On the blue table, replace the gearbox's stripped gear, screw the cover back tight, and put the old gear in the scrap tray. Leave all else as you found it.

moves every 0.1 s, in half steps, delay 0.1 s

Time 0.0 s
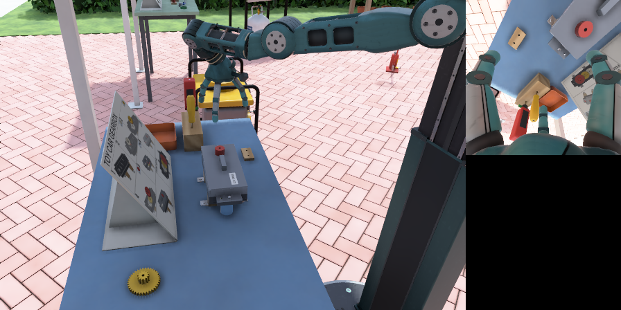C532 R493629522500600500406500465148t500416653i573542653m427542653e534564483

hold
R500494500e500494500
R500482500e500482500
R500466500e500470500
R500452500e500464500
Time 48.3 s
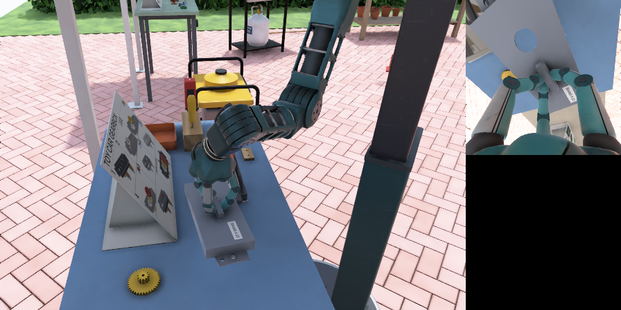C532 R493640409500600501574501432006t500494650i518511652m494503652e543596452

R532582460498508500500
R517598479498514500500
R506598492498518500500
R502590498498518500500
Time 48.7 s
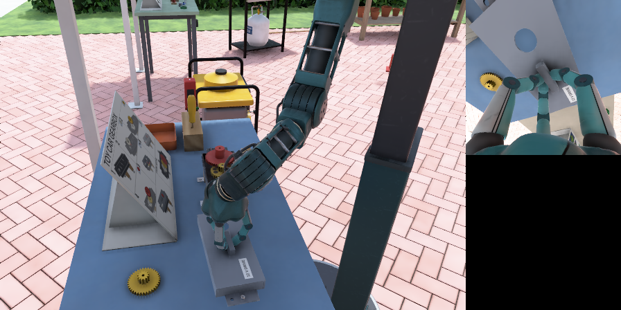C532 R499659401500600500568500427006t500494650i518511652m494503652e544593446

R500560500
R500530502
R500516502
R500512502
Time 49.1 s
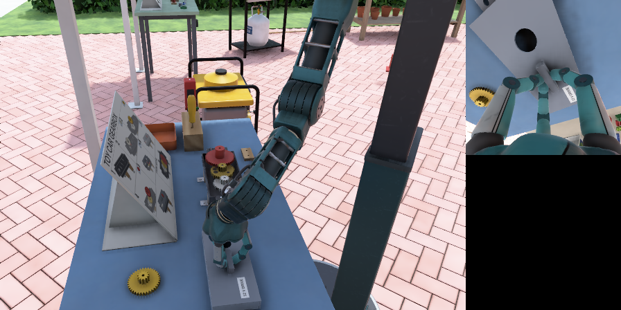C532 R499671401500600500564500423006t500494650i518511652m494503652e541589441

R500506502
R500502500500502500500
hold
hold
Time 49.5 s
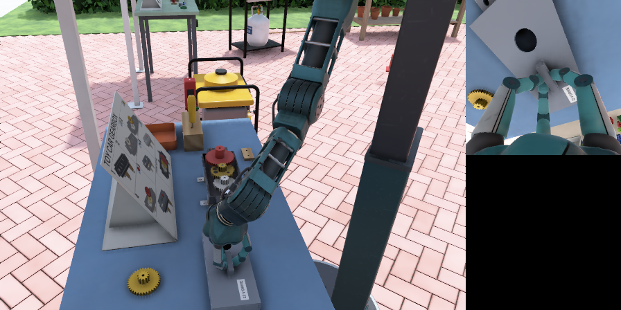C532 R499673401500600500563500422006t500494650i518511652m495503652e540587440

Ri468481477m529483473
Rt500513491i475486484m520488483
Rt500496499i490494495m501500496
Rt500483502i501501500m486508501
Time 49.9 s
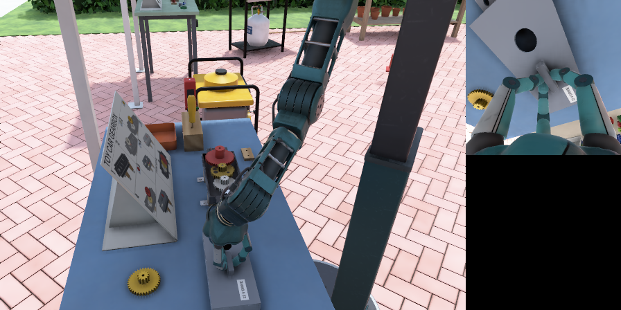C532 R500673401500600500563500422007t500493650i519511652m494503651e540587440

Rt500481502i503502500m483510501
Rt500482503m483510502
Rt500493501m491505501
Rt500500501m498501500
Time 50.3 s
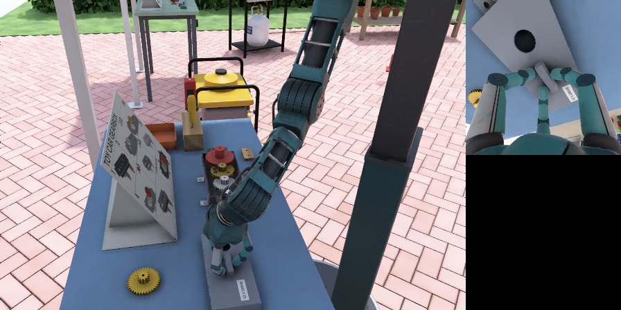C532 R500673401500600500563500422035t500473652i521512652m478513652e540587440

Rt500503500m502499500
hold
hold
hold
R500484500t500494500i505503500m495503500
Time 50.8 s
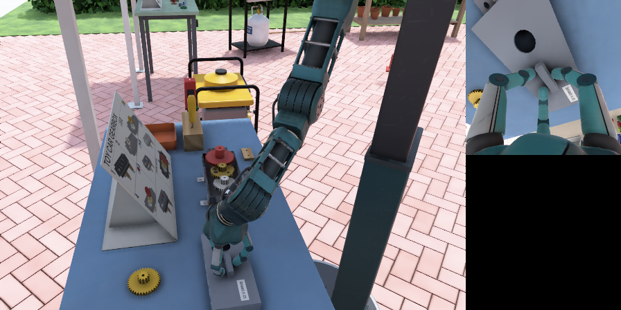C532 R500673401500600500563500422033t500475653i522513652m478513652e540587440

R500466504500498500500t500491500i508504500m492504500
R499454522500490500500
R498446540500484500500
R497450560500480500500
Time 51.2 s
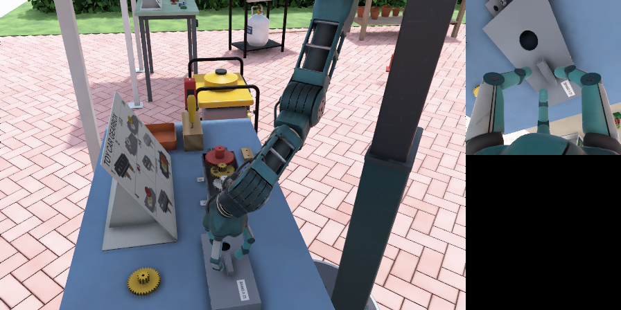C532 R499666403500600500566500424048t500467653i528516652m472516652e543592445

R495462582500480500500
R494472598502482500500
R494476604502484500500
R494476604500486500500
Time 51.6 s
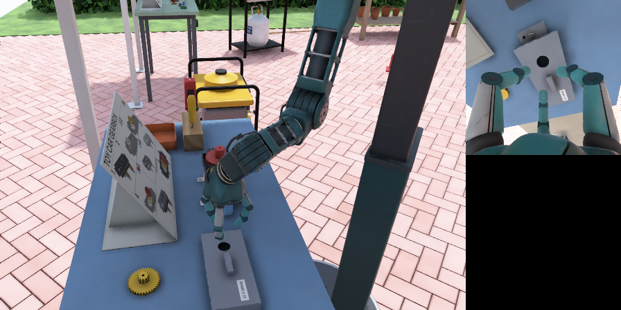C532 R498657419500600500576500435051t500466653i529517652m471517652e550602462

R494476602500488500500
R494476602502490500500
R492478602502492500500
R492480602502494500500
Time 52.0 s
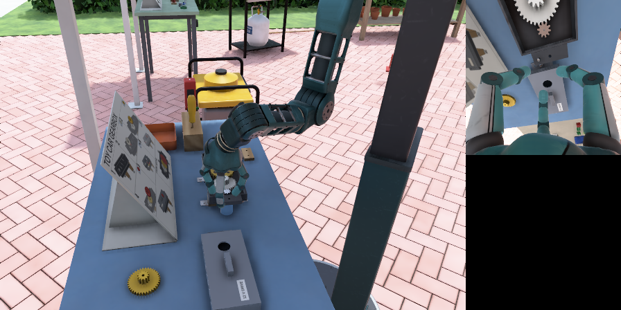C532 R497652442500600499582500442051t500466653i529517652m471517652e557607478

R494480602502496500500
R494482600
R494484602
R494486602
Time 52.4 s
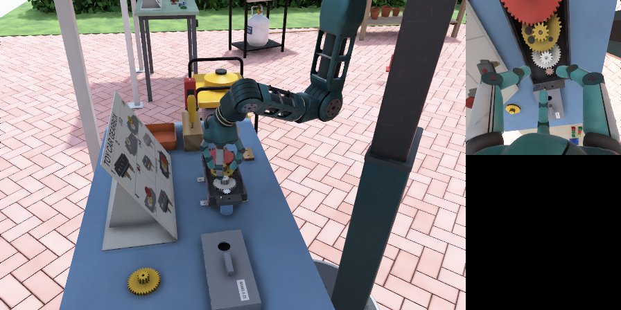C532 R496648462500600499583500445051t500466653i529517652m471517652e565608487

R492488602
R493490594
R496492576
R497496552502502500500
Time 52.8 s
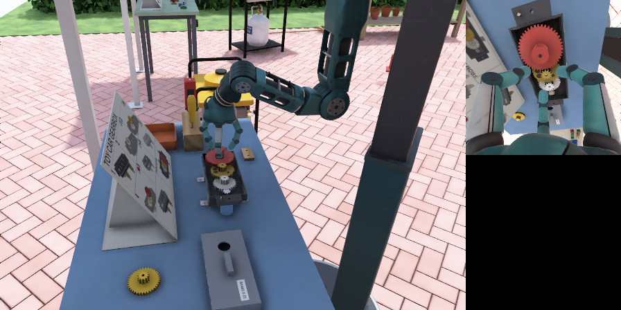C532 R494644486500600499583499445051t500466653i529517652m471517652e570608489

R499498524
R500500506
hold
hold
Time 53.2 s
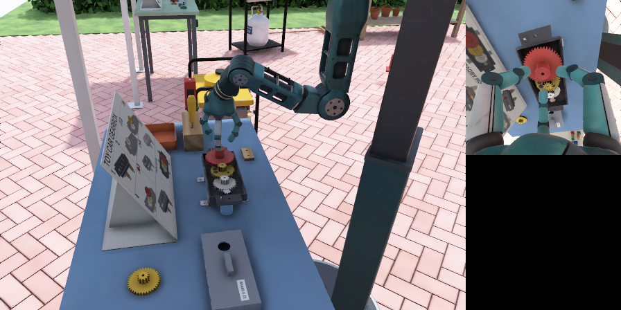C532 R494644493500600500583500444051t500466653i529517652m471517652e570608489

hold
hold
hold
R498518500t500506500i496498500m504498500
R498536500
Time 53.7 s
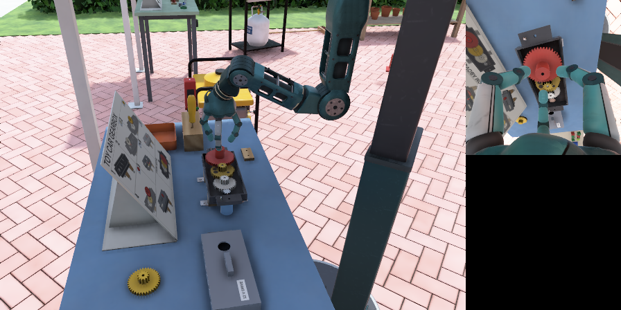C532 R494644493500600500583500444051t500466653i529517652m471517652e570608489

R498544502t500506500m504498500
R500540502t500506500i496498500m504498500
R500524500t500506500i496498500m504498500
Rt500506500i496498500m504498500
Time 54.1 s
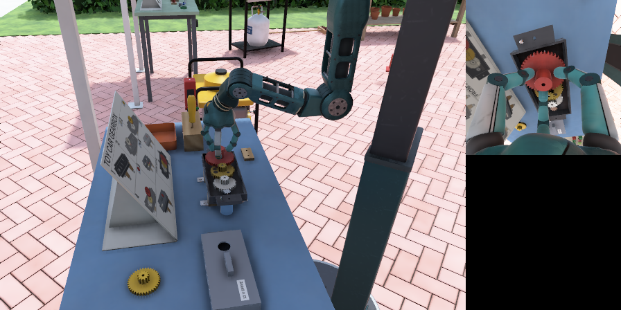C532 R494653494501600500583500444038t500475653i525514652m476514652e572608489

Rt500506500i496498500m504498500
Rt500506500i496498500m504498500
Rt500501499i496498500m504498500
Rt500500499i496498500m504498500
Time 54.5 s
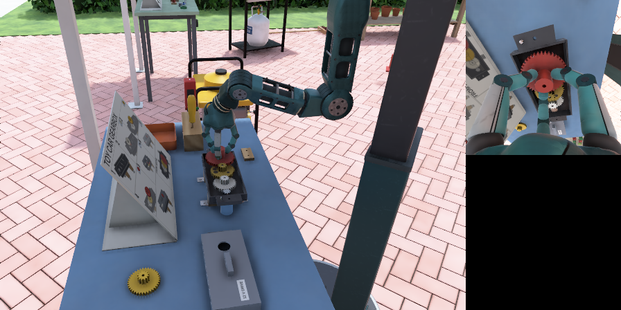C532 R493653494500600500583500444028t500480653i520512652m480512652e572608489

Ri496498500m504498500
Rt500504499i498499499m502499499
Rt500509497i494496497m507496496
Rt500512495i489493494m512493493
Rt500512494i487492493m513492493
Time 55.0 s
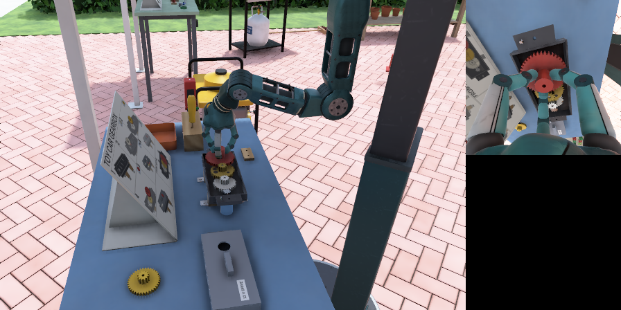C532 R493653493500600500583500444025t500480653i518510652m482510652e572608489

Rt500512495
R502496500t500511495
R502492500
R502484500i488493494
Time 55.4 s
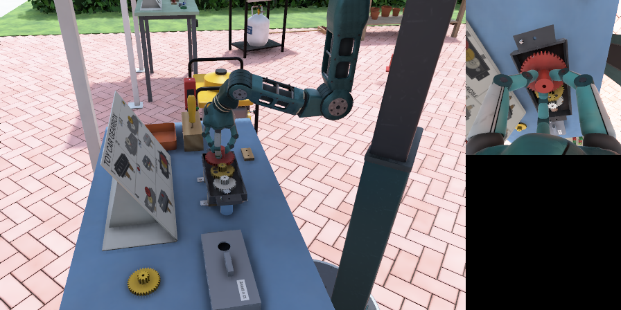C532 R493653494500600500583500444023t500481652i518510652m482510652e572608489

R502476500
R502476498
R502482498
R500490500
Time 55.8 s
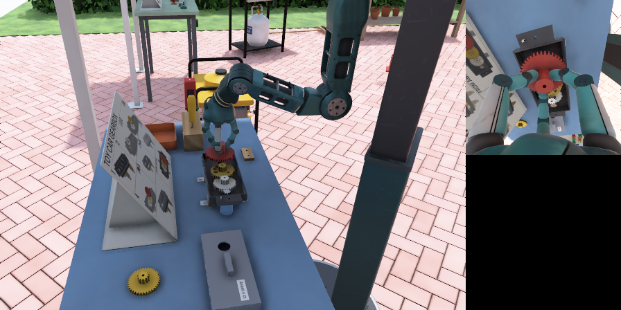C532 R493649493500600500583500444023t500481652i518510652m482510652e572608489

hold
hold
R499480514500506500500
R500464534500512500500t500508497i492495496m508495496
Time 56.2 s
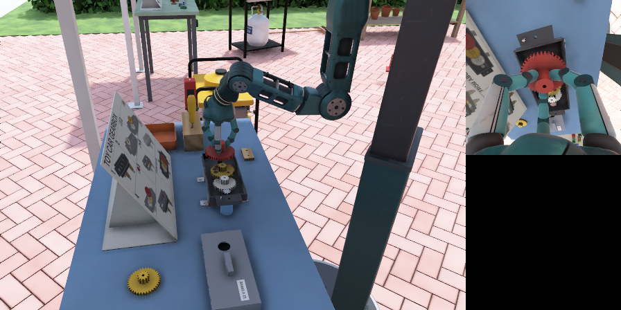C532 R493648494500600500583500443023t500481652i518510652m482510652e571608489

R498478564500522500500i492495496m508495496
R497502588500532500500i491494496m509494496
R494520600500536500500t500509496i490493495m511493495
R494532602500534500500t500511495i488493494m512492494
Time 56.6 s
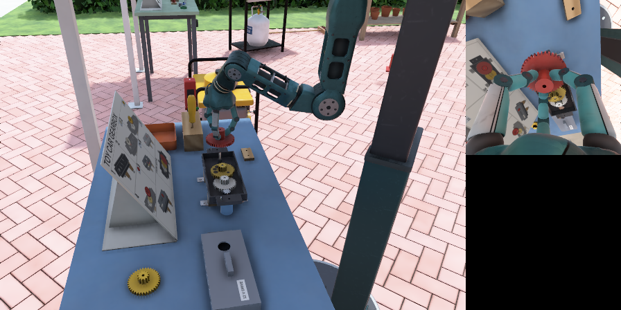C532 R493645509500600500570500429024t500481652i518510652m482510652e568608488

R497546594502530500500i488492494m513492494
R497558584502526500500i488492494m512492494
R498578564502520500500i488492494m512492494
R498592542502514500500i488492494m512492494
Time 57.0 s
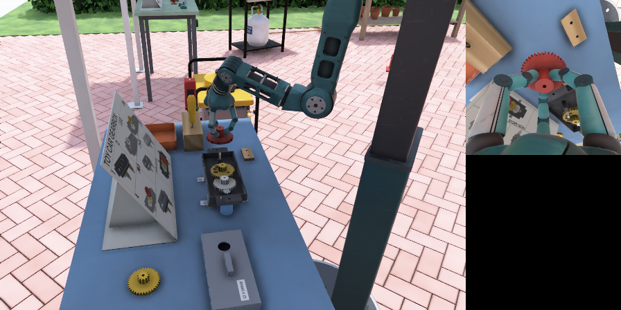C532 R492656529500600499553499415023t500481652i518510652m482510652e563608490

R499588522
R500574508502502502500
R500550502
R500528500
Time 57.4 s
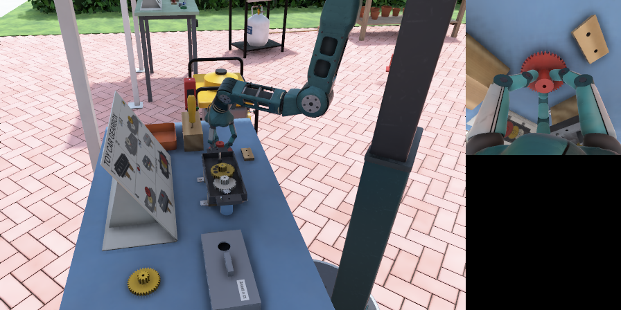C532 R492674533500600499549499413023t500481652i518510652m482510652e560608492

hold
R500504498
hold
hold
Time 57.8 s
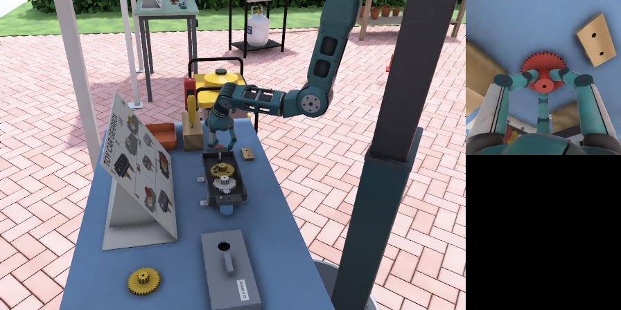C532 R492676533500600500549500413023t500481652i518510652m482510652e560608492

Rt500508497i491494496m509494496
Rt500503499i497498499m503498499
Rt500499500i501500500m499500500
Rt500499500i501501500
Rt500498500i501501500m499501500
Rt500498500i502501500m498501500
